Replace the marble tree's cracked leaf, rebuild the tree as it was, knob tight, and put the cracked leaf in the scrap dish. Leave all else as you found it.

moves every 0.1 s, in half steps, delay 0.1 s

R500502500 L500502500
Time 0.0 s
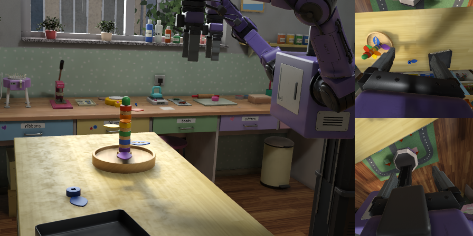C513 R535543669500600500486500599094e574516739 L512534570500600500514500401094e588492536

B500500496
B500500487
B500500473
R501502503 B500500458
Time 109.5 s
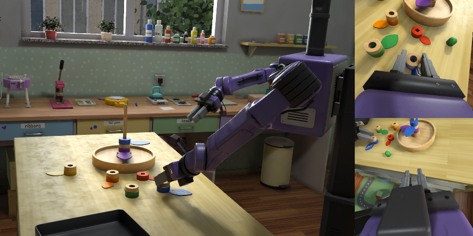C513 R520605678438557447435500576020e622561755 L496631576446558562575500566038e574540507

L500502500500500500490
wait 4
L499486502
L496468507500498500500
L485438526500494500500
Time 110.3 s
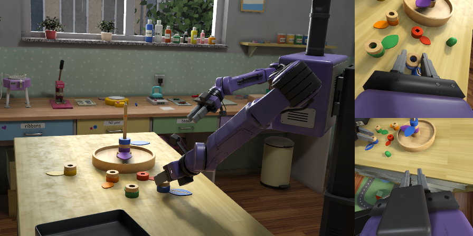C513 R520605678438558447435500576020e622561755 L496629576446558562575500566038e574539508

L471418550500488500500
L456402572500484500500
L448398584500482500500
L446396587502480501500
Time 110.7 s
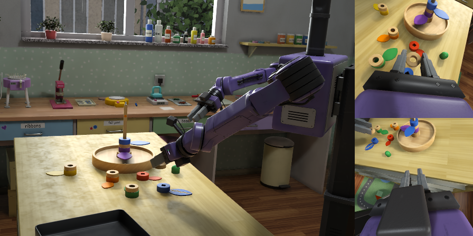C513 R520605678438557447435500576020e622561755 L490614586442558557570500571038e575537508

L445398589502480501500
L445396589502480501500
L445396589500480500500
L443398588500480500500
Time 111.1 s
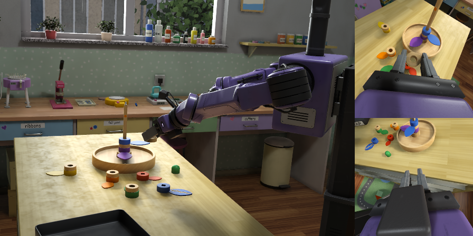C513 R520605678438558447435500576020e622561755 L481597600436558551562499579038e566544509

L443398588499480502500
L444400586499480502500
L449404582499482502500
L458422566500484500500
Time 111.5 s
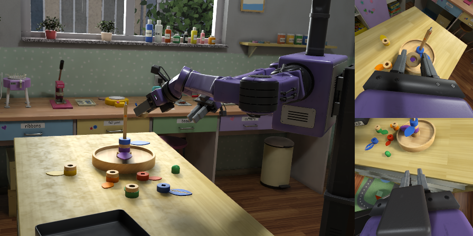C513 R520605678438558447435500576020e622561755 L472581615431558543553500585038e549550516

L471444550500488500500
L484468528
hold
hold
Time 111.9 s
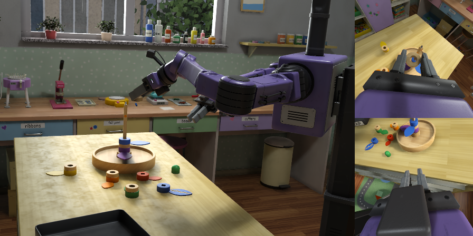C513 R520605678438557447435500576020e622561755 L468573621429558540548499588038e540552522

hold
hold
hold
hold
L489502513
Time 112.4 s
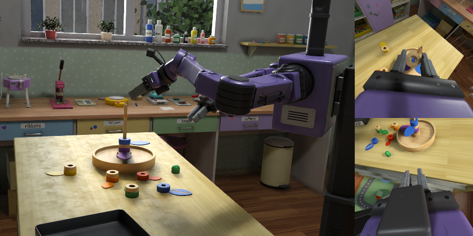C513 R520605678438557447435500576020e622561755 L468573621429558540548499588038e540552522

L477504529
L457504557
L443506575
L447518572
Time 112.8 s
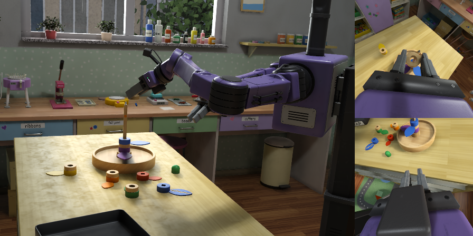C513 R520605678438558447435500576020e622561755 L463573628429558540548499588038e533553529

L460530554
L480536528
L493536510
L499534502e500514500
